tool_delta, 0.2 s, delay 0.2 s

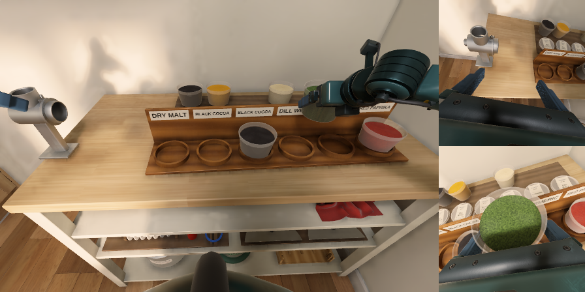R 276 248 453, 1 64 76, 100 -1 -1, 103. L -395 156 291, 8 71 70, 99 0 -10, 110. Base. Head -2 41. Camera 1247, 0 66 75, 100 0 0

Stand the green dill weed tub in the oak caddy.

R440473531502500498487 L500500500 B500500500
